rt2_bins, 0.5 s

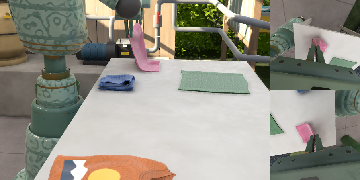R 338 -19 969, 7 10 -99, -97 24 -4, 7. L 405 191 987, -3 -13 -99, 98 -22 0, 6. Base. Camera 189 -1631 1269, 10 94 -33, 99 -11 0

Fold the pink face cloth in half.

0 149 101 171 129 130 130 237 147 105 162 131 128 128 237 128 128 128
